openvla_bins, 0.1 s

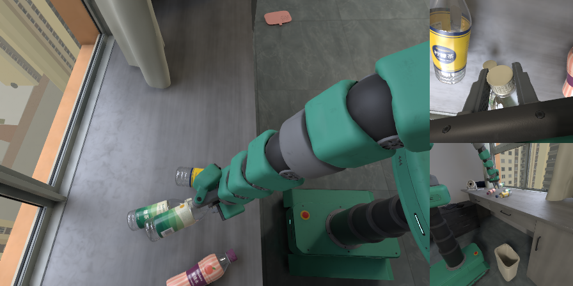R -6 165 664, -30 43 85, 40 87 -30, 30. Camera 1576, -5 -43 -90

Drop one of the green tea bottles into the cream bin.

140 116 132 130 128 126 47
